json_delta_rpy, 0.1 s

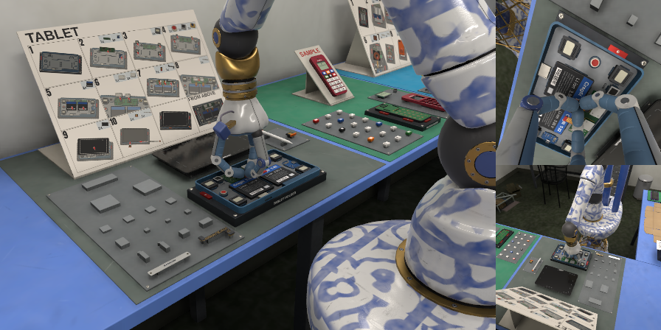R 456 -4 27, -12 2 -99, 99 -6 -12, 4, tips 0 -8 131, 10 5 132, -10 4 132. Base. Camera -84 497 419, 65 -61 -45, -68 -73 -1

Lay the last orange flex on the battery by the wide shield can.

{"arm": {"grip": 0.02, "thumb": {"thumb_x": 0.0, "thumb_y": -1.7, "thumb_z": 0.5}, "index": {"index_x": 1.2, "index_y": 0.3, "index_z": 0.3}, "middle": {"middle_x": -1.7, "middle_y": 0.8, "middle_z": 0.8}}}
